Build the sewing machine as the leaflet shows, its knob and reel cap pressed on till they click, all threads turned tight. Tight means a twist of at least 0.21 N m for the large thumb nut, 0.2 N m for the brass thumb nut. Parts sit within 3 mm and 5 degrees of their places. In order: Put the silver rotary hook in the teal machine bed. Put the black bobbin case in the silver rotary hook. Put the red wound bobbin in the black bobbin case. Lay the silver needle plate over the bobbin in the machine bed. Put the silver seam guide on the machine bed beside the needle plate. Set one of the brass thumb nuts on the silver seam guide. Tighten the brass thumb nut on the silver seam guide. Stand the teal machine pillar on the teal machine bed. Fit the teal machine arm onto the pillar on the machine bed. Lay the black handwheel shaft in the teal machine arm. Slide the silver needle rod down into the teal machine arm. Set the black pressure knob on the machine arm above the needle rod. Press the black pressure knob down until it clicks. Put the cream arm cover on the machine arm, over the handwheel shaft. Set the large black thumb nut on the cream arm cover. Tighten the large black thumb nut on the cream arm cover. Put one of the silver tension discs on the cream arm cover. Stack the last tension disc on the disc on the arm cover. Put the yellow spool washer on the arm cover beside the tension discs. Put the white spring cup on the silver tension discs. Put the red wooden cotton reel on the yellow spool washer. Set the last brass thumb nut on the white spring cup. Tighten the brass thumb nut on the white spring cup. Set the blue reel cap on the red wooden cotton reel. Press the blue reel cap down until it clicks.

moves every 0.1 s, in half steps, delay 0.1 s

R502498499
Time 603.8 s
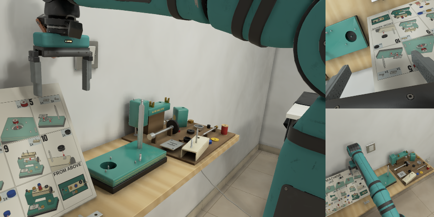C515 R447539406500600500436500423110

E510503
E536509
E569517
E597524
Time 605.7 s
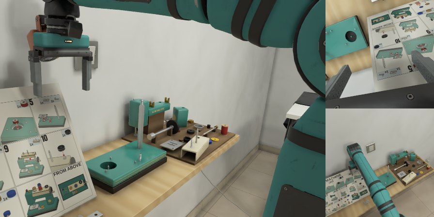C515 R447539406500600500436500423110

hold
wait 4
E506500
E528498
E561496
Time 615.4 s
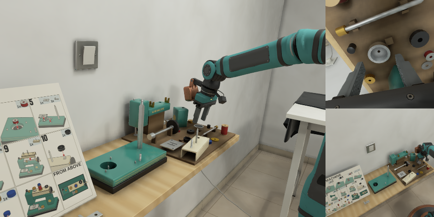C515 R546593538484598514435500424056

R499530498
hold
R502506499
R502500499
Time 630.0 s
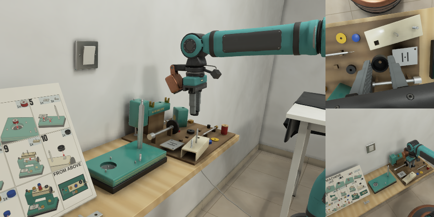C515 R532566485509600496453501412029

R417484386
R413494385498496501500
R409498385
R408500385498496501500
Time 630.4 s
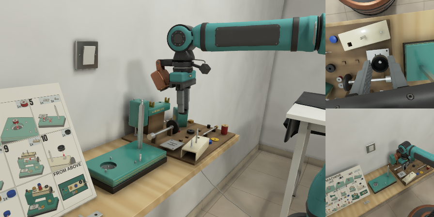C515 R521563469510599496454501411029

R408500385
R408502387498496501500
R407504387
R406514392498496501500
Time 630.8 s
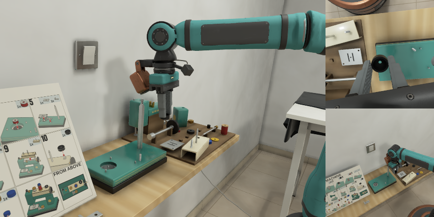C515 R506563451510599496456501410029

R402524396
R398540406498496501500
R398554417
R401566433
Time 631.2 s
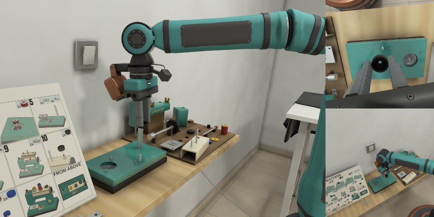C515 R490566434510599496458501409029

R409570449498498501500
R428564467
R447550480
R472530491
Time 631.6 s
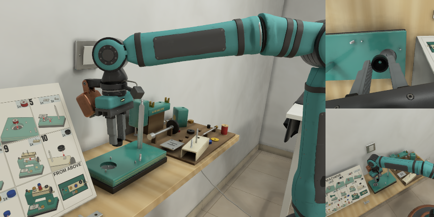C515 R473578424510599496460500409029

R488514497
hold
hold
hold
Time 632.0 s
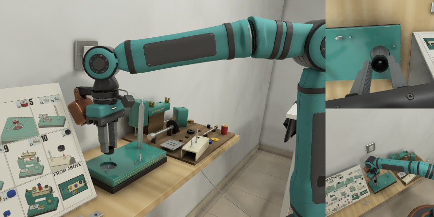C515 R471581423510599496460500409029

hold
hold
R503496501
hold
hold
R504496500
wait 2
R503498501
R503500501
R503510501
R503524501
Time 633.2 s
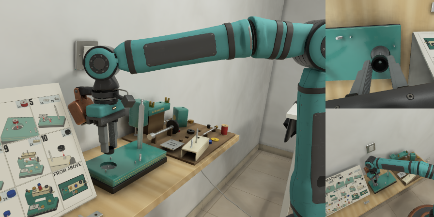C515 R471581423510599496460500409029

R503538501
R502546499
R502542499
R502534499
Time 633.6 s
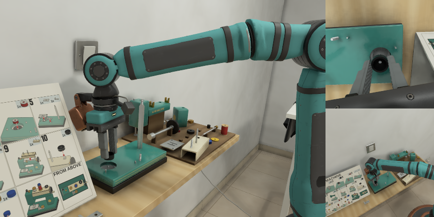C515 R471586423510599496460500409029

R503524501
R503518501
R503510501
hold
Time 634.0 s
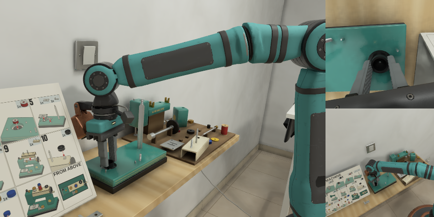C515 R471592423510599496460500409029

hold
hold
R503498501500500500510
R503498501500500500507
